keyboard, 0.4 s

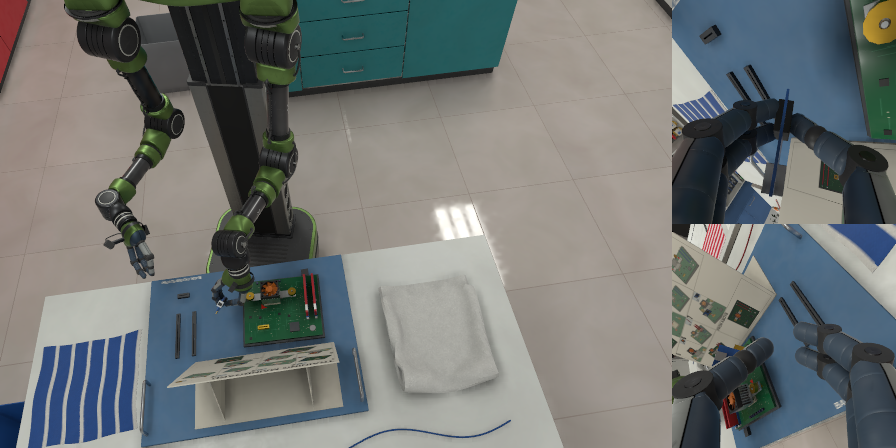R -590 1303 720, 33 61 -72, -67 69 27, 16, tips 0 -17 145, 12 16 147, -12 16 147. L -371 1374 657, -50 85 -16, 83 41 -39, 5, tips 0 11 144, 12 -11 146, -12 -11 147. Base. Camera 2247, -2 83 56, 100 3 0

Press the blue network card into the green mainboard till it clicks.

R> x1 L> d38 r4 s17 e21 l26 x5
